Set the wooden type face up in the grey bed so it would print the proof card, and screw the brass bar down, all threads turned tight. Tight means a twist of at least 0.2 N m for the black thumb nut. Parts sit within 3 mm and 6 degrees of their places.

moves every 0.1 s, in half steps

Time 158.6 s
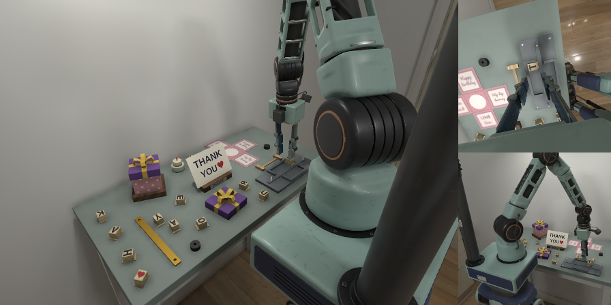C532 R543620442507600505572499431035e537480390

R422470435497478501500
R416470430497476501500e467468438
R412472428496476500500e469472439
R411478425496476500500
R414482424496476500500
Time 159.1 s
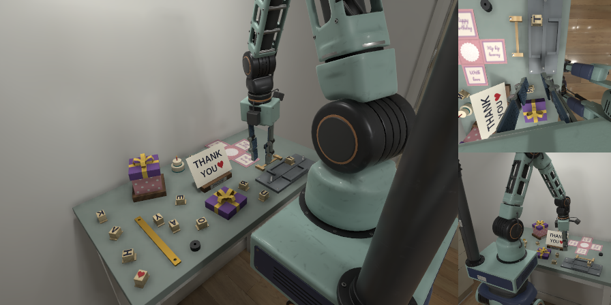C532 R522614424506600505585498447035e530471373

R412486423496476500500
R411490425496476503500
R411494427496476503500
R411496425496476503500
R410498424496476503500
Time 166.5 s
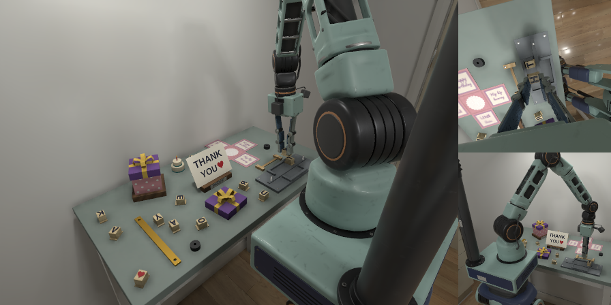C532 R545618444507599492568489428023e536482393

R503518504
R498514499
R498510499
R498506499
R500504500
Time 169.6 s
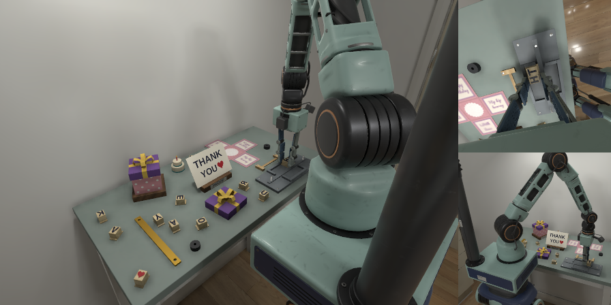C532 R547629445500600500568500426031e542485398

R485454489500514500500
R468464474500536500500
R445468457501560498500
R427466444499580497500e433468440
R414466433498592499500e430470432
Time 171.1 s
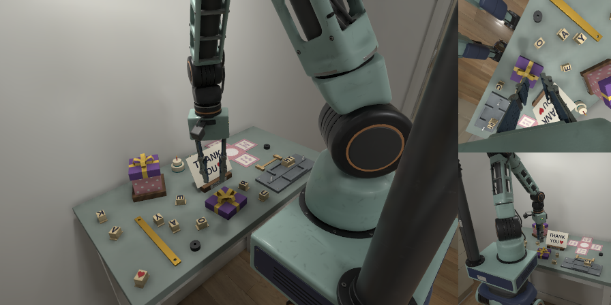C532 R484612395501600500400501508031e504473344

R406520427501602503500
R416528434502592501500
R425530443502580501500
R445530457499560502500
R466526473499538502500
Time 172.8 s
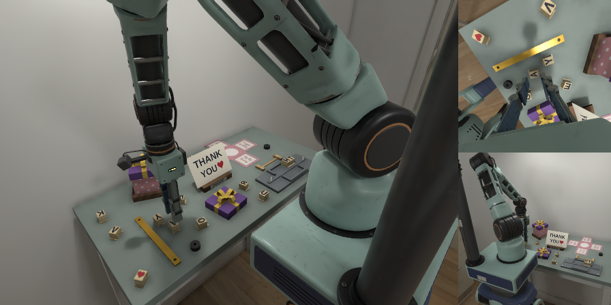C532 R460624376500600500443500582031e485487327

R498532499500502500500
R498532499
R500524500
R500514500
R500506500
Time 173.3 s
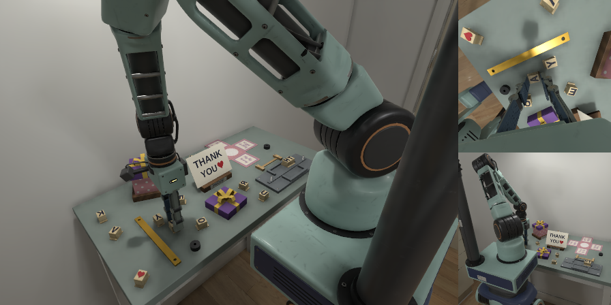C532 R460632376500600500444500583031e481491329

hold
hold
R500500500500500500469
hold
hold
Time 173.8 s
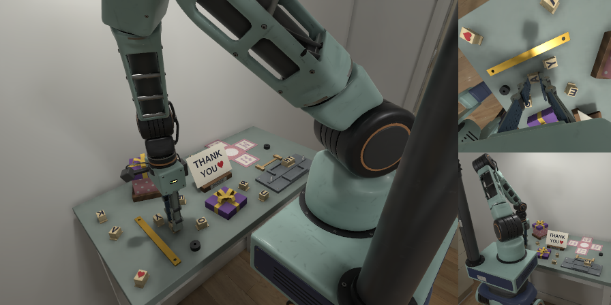C532 R460632376500600500444500583024e481491330

hold
hold
hold
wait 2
R500474500
R500448500
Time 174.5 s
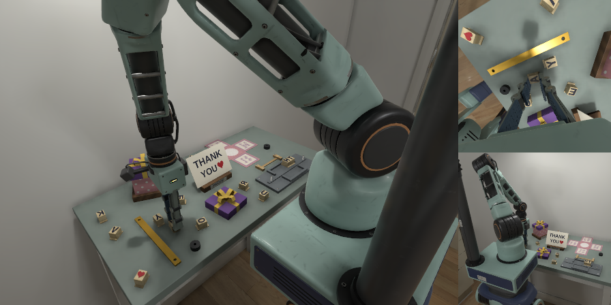C532 R460630376500600500444500583023e483490329

R504434502500496500500e537468473
R510436507500488500500
R534450527499460497500
R561462549497430496500
R578464561495412497500
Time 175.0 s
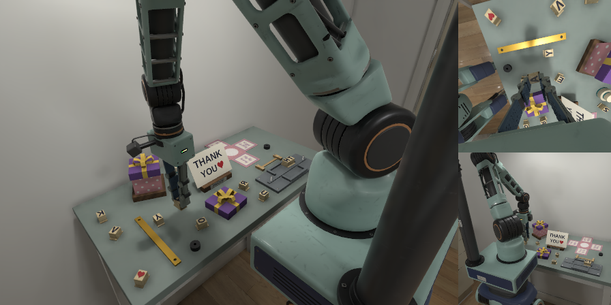C532 R465616380501600500428500569023e494479331

R586460567496404498500
R586470567496402498500
R584486566495402497500
R583496568494400499500e533490562
R586498567496402500500
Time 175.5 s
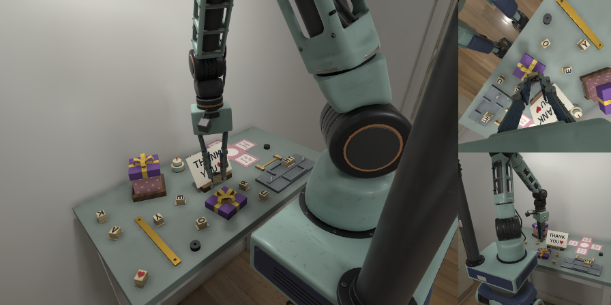C532 R491609400502600497403501476023e509471350

R586498567496402500500
R584502566495402502500
R585506569493400501500
R586508567493400501500
R584512566494402504500
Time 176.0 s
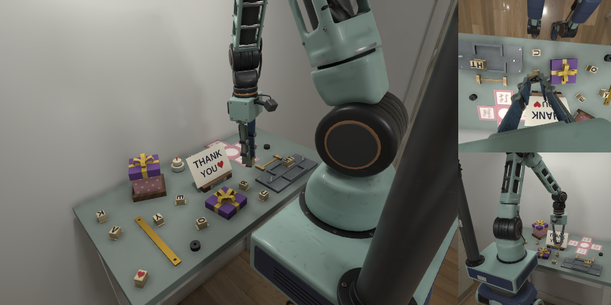C532 R514609419505600494462496408023e518472367

R584516566494402504500e531518565
R586522567494402504500e532524568
R582524565493406506500e539526567
R573524556494416504500
R558522545496432503500
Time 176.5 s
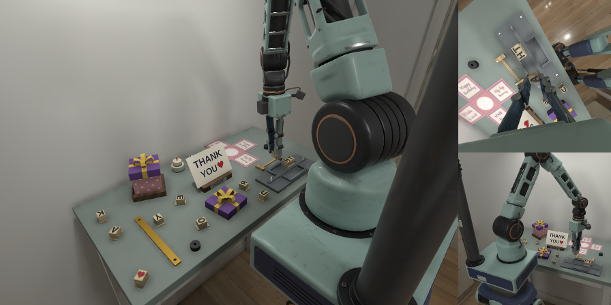C532 R536615436506599492546490412023e529478386

R538520531496452503500
R524522520497470501500
R511520510500486500500
R504518502
R501514498
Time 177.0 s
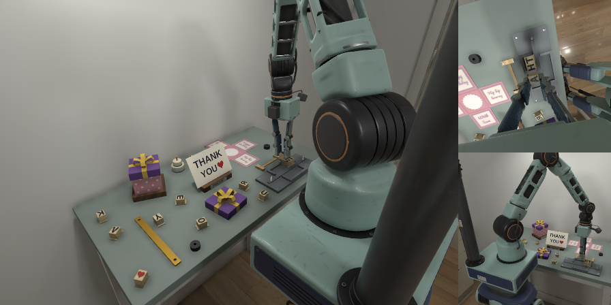C532 R542620441507599492567489427023e533483393

R500510500
R500506500
hold
hold
hold
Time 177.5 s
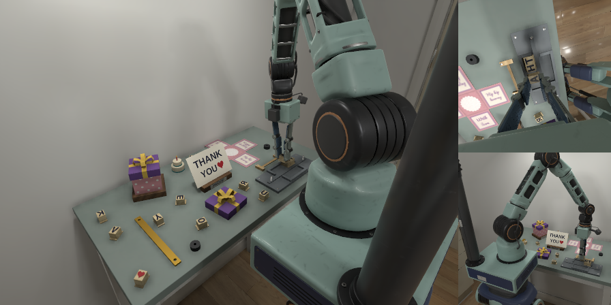C532 R542622441507599492567490427023e533483394

R497510501
R497520501
R498524499
R500522500501500503500
R500518500
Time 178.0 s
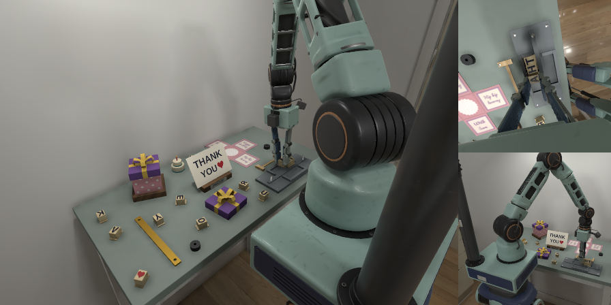C532 R542627441506600492567490426023e533486396

R502512501
R501508503
R500504504
R501504503505498504500
R500506500510498507500
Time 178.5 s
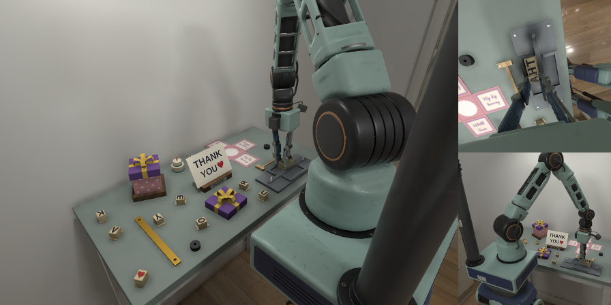C532 R543629441504600495568493427023e534487398

R501508498511500510500
R501510498509500509500
hold
hold
hold
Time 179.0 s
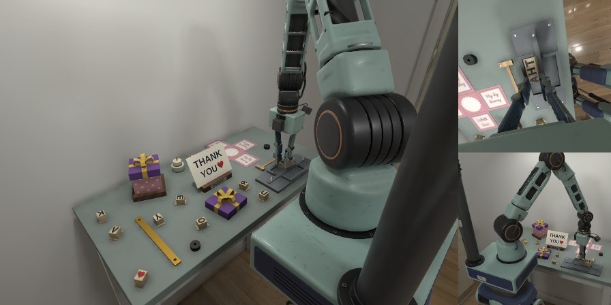C532 R543629441499600500568501426023e540484396

R499506502
R499504502500500500510
R499502502500500500508
hold
R501500498
R501496498
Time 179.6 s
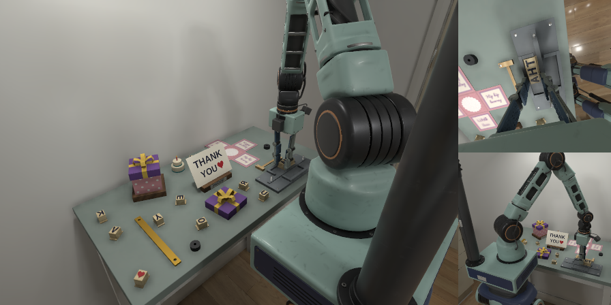C532 R543630441499600500568501426031e540485397

R500478500
R495458502500502500500
R477456511500506500500
R455464525500512500500
R431464538499518502500e458500491
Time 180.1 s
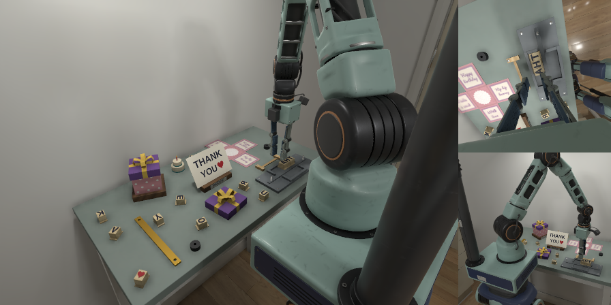C532 R538621444499600500564501423031e537481391

R415460544498522504500e451504492
R402458544499526502500e451506492
R397458540499526502500e453508491
R394458537500526504500e455508492
R393462529500528504500
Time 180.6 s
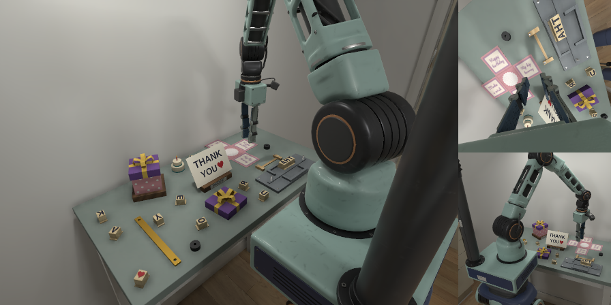C532 R511609455496600500545501410031e523482389

R391466524498528504500
R390476519498526504500
R388498513500526504500
R389522505500528504500
R389532501498528504500
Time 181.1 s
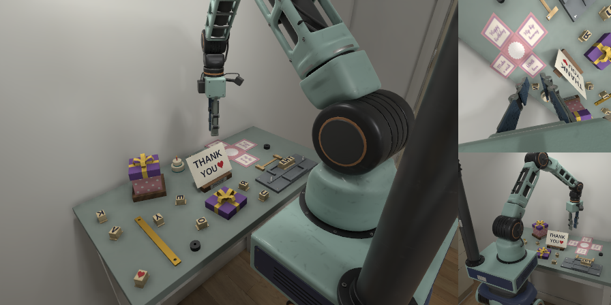C532 R481606459493600500520501402031e510489390

R393534496498524504500
R419542493501518503500
R450548494501512503500
R477550498
R494546499
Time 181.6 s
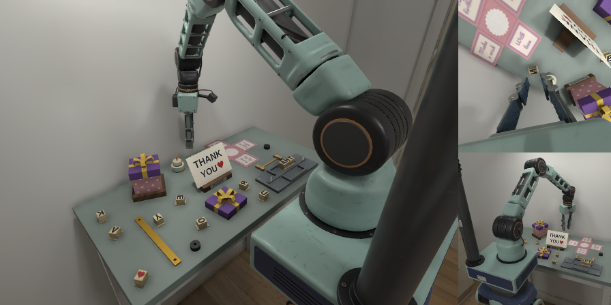C532 R462618458492600499505500400031e499500392

R503534499
R502522501
R502514501
R500510500
R500506500
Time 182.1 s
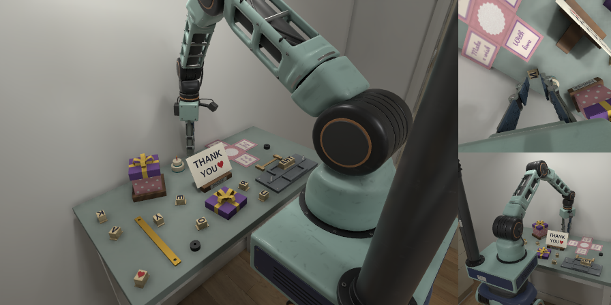C532 R462624458491600500505500400031e498503394

hold
hold
R500500500
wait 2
R497510501500502500500e489510499
R494520504
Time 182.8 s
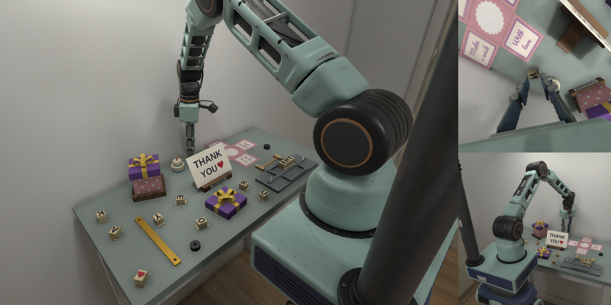C532 R462626458491600500504500400031e498504394

R494528504
R497530501
R500522500
R500512500
hold
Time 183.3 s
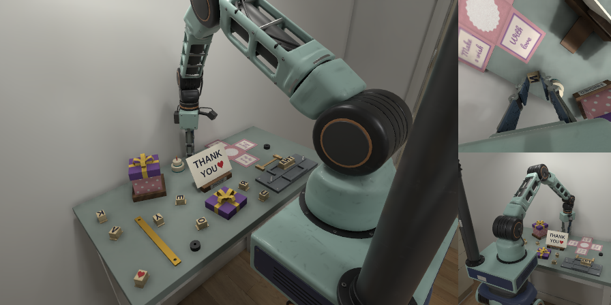C532 R461632458491600500504500400031e496508396

hold
R500500500500502500469
hold
R500500500500500500500
hold
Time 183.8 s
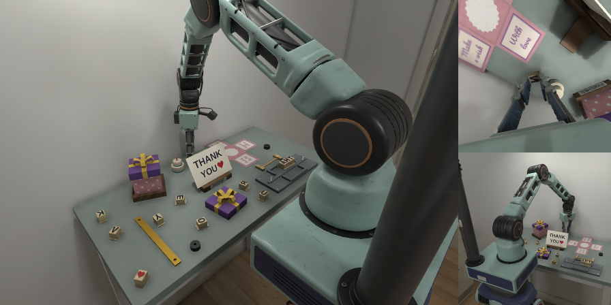C532 R461632458491600500503500400023e496508396

hold
hold
R500474500
R502450501
R509436500500498500500
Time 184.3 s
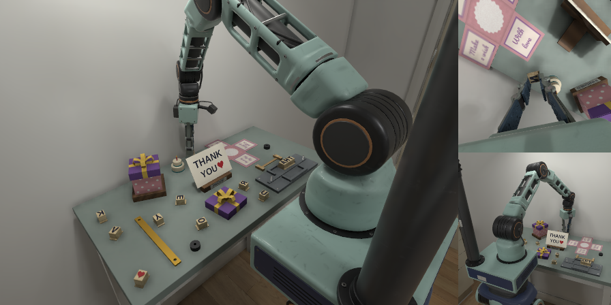C532 R461624458491600500504501400023e497504394

R520438500498494499500
R556446502497486496500
R594456502497478496500
R615462499495472497500
R621464493495470497500
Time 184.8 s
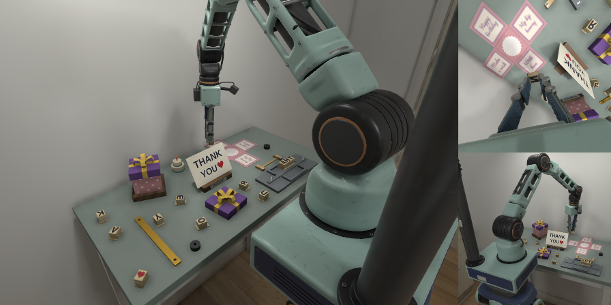C532 R483611458493600497522498402023e509493393

R620474484495470497500e555462495
R619484476495470497500
R618498469493470497500
R615508463493468497500
R612516455495468497500
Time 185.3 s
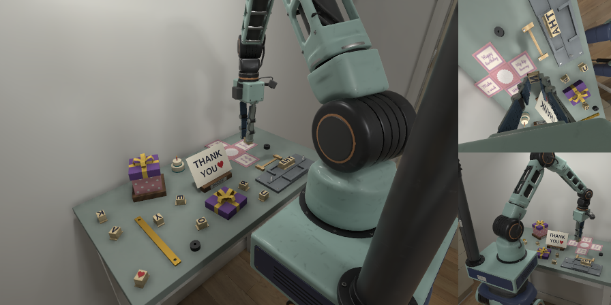C532 R513609452496600491547494412023e525484391

R607522451495472497500
R596528450495474497500
R582530452496476498500
R557530463496484500500e518500504
R536528475496490498500
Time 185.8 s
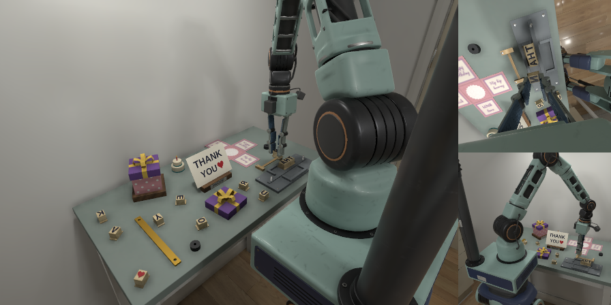C532 R537617439499599487565491425023e535481391

R517524488
R504518497500498500500
R500514500
R500512500
hold
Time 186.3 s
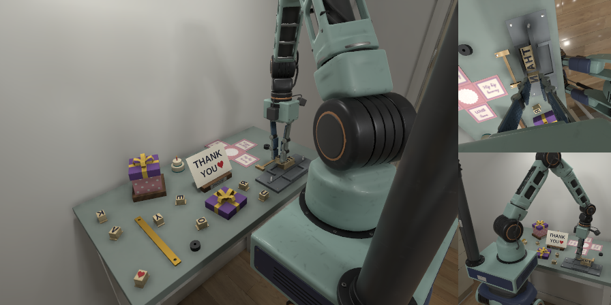C532 R539622438500599486567490427023e535483394

R499502502
hold
hold
hold
R498510499
R498518499
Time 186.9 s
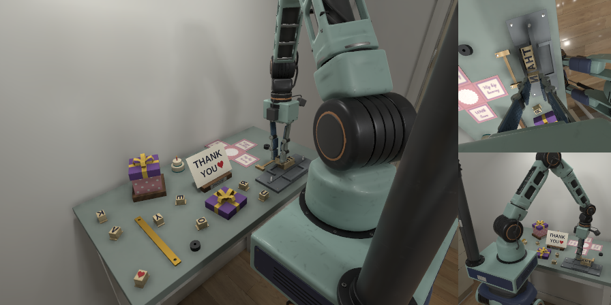C532 R539622438500599486567490427023e535484395

R498522499
R501522498
R500518500
R500512500
R499508502
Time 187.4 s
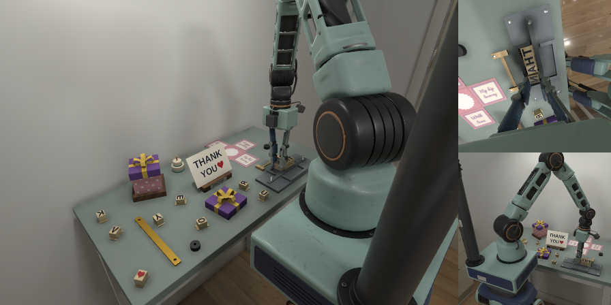C532 R538628438500599486567490427023e535487398

R500504504502500501500
R501504503505500504500
R502506501510500507500
R502508501511500510500
R501506498509500509500
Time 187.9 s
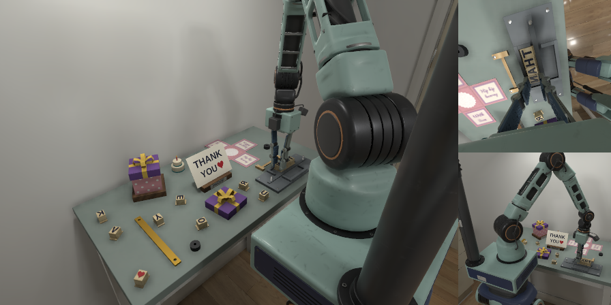C532 R539629438497600491568496426023e539485397

R500506500
hold
hold
R499506502500500500510
R499506502500500500508
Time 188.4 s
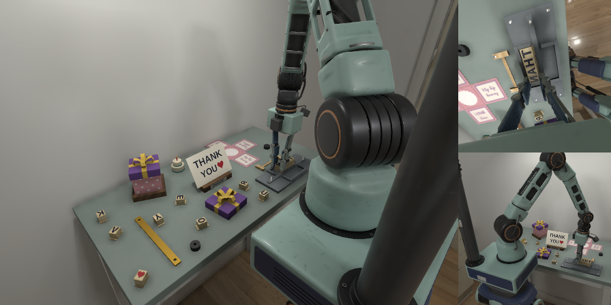C532 R539629438494600494568500426023e541485397

hold
R500500500
R500486500500502500504
R500464500
R490454489
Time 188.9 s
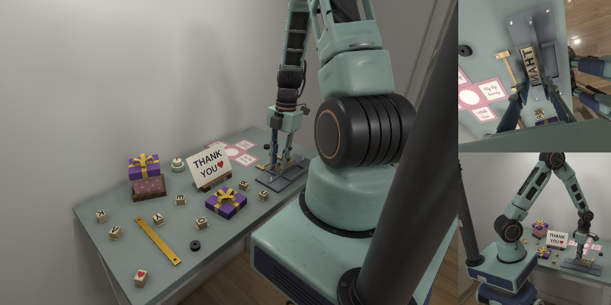C532 R539626438494600495567500426031e541483395

R472464471
R450472452
R430468436501502498500
R419464429
R409464426e461466428
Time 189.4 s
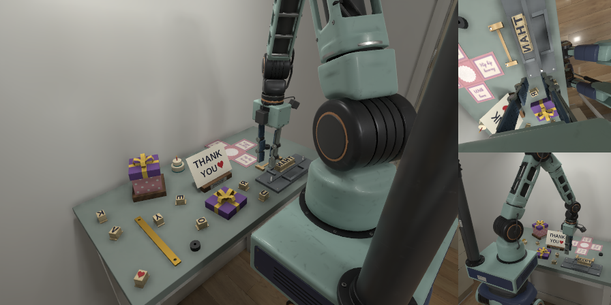C532 R527618426495600496566500425035e535474380

R407466430500502500500
R405468433501502498500
R404468437501502498500
R401470442
R399472446498502499500
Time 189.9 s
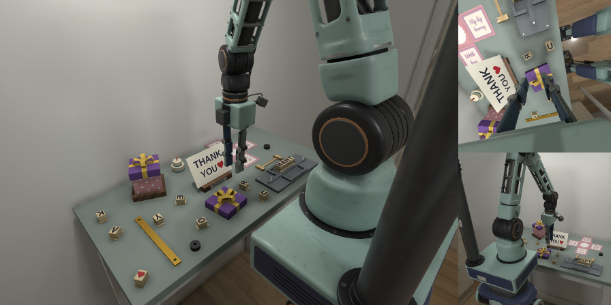C532 R498608406496600497565500424035e527468363

R398474450500502500500
R393484454500504500500
R394500457501504498500
R390516462
R388524465500502500500
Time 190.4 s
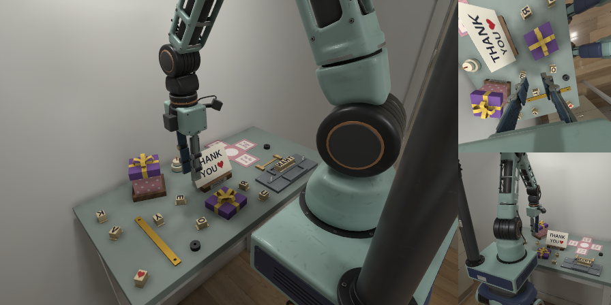C532 R469606393498600498564500423035e515470358

R389526472500502500500
R388526476502502501500
R386528480502502501500e423546495
R384526483502502501500
R383526489502502501500
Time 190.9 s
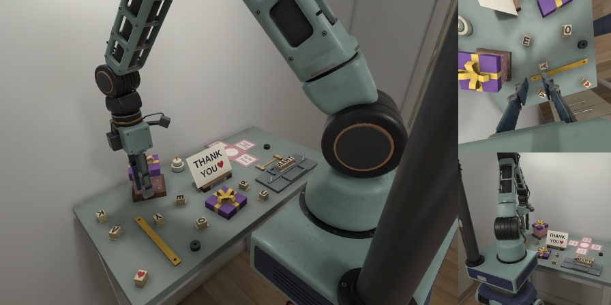C532 R438613386500600499562499421035e494482358

R384526494502502501500
R389526496502502501500
R399522499
R418520501
R445522503502500501500
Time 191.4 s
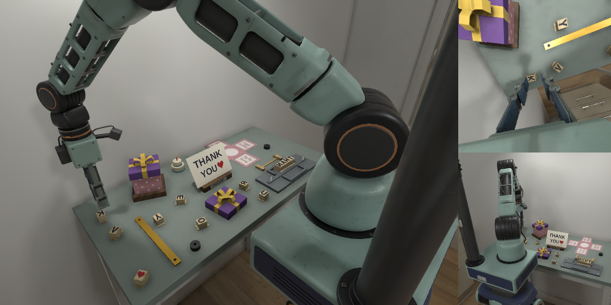C532 R409619385501600499561499421035e477500359

R471522502
R488520501
R499516502
R501510503
R500506500
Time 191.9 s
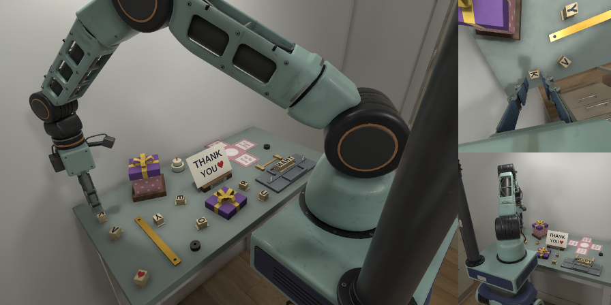C532 R406624385501600500561500421035e473506359

R500504500
hold
hold
hold
R503512499500502500500
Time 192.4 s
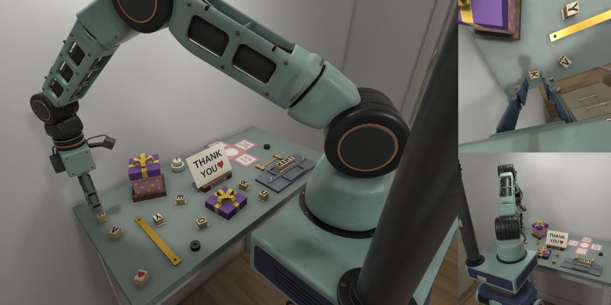C532 R405624385500600500561500420035e473506359

R503522499
R503530499
R500530500
R500524500
R500514500
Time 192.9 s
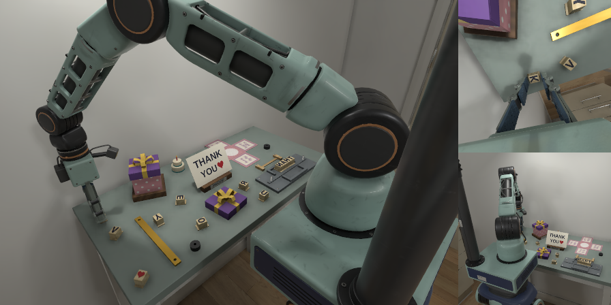C532 R406631385500600500560500420035e472509360

hold
R500502500
R500500500500500500465
hold
hold
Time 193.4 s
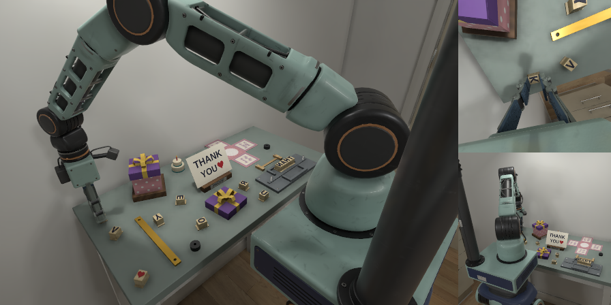C532 R406632385500600500560500420026e471510360

hold
hold
hold
hold
hold
R500474500
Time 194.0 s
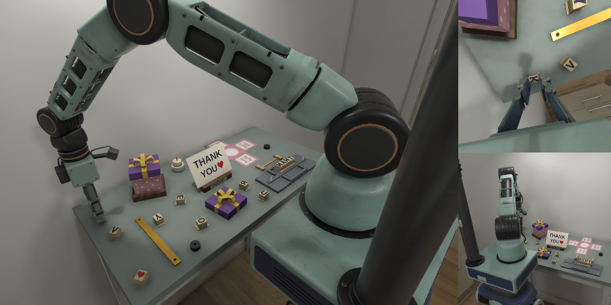C532 R406631385500600500560500420023e471510360

R500448500
R504434500
R516438499e524456487
R554454499498500499500e538442489
R590468496
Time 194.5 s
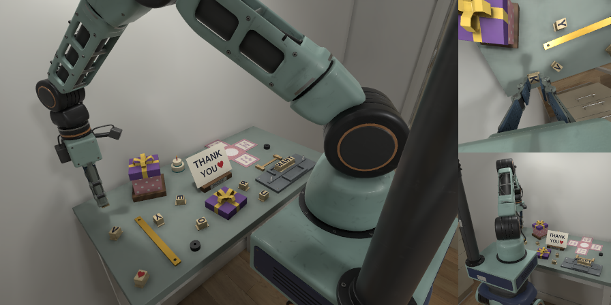C532 R414617385500600500560500420023e478498357

R611472499496498498500
R616470502
R616474508497498496500
R616478512498498495500
R616484517498496495500
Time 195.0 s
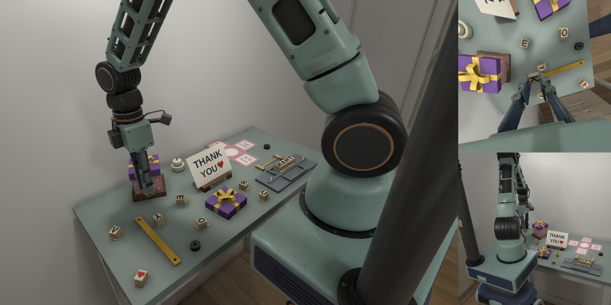C532 R443610386501600498561498421023e498480358

R617488520497496496500
R614492525497498496500
R615494532497498496500
R611496537497498496500
R611498541497498496500e542484509
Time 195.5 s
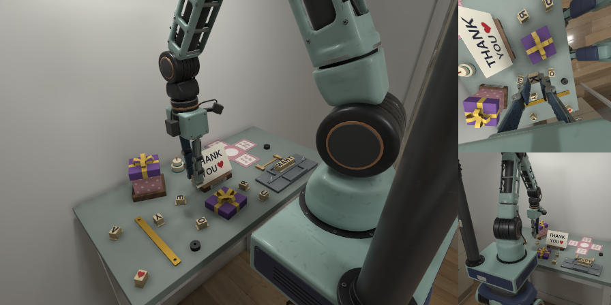C532 R477608395502600496564495423023e515471360

R609500545497498496500
R607502550497498496500
R604502556499498497500
R601504558499496497500
R597512561
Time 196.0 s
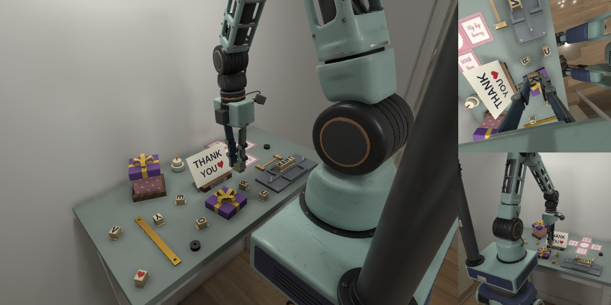C532 R503609408504600494565493425023e525469366

R595522567498498495500
R591526569
R588526572499498497500
R579522568e513526552
R566520562501498498500
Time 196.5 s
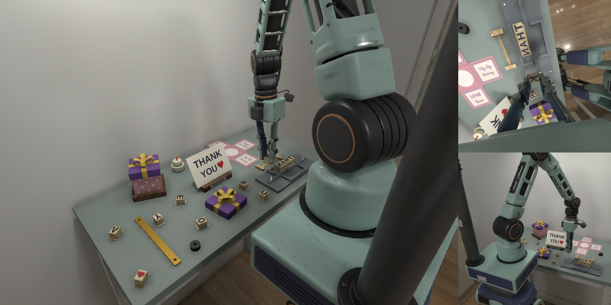C532 R529616429506599492566490426023e530475381

R547520546
R530522530501498498500
R513520515
R500516504
R498514499
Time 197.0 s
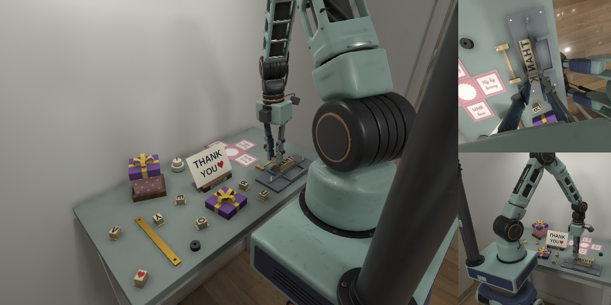C532 R535620435507599492567490427023e531480389

R499510497
R500506500
hold
R500502500
hold
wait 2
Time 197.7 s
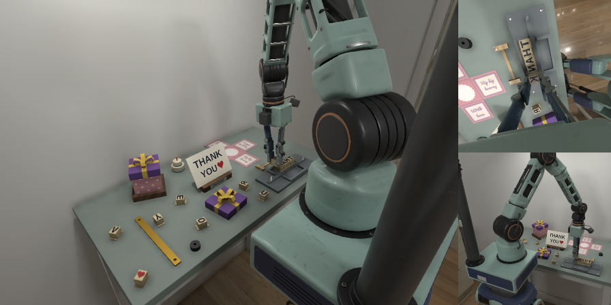C532 R535622435507599492567490427023e531481390

R499508497
R501518498
R503524499
R501522503
R501518503
